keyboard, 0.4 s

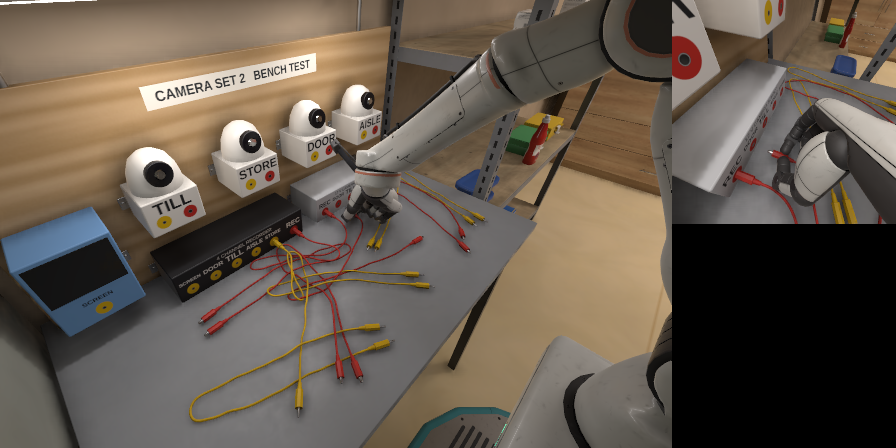R 48 532 700, -43 88 21, 68 16 72, 0, tips 23 52 154, 26 77 157, 9 64 89, -14 62 79, -31 60 71. Base. Camera 1344, 0 63 78, 100 0 0

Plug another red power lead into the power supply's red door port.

> r1 w1 thumb -1 -5 5 index -2 5 5 middle 0 1 -1
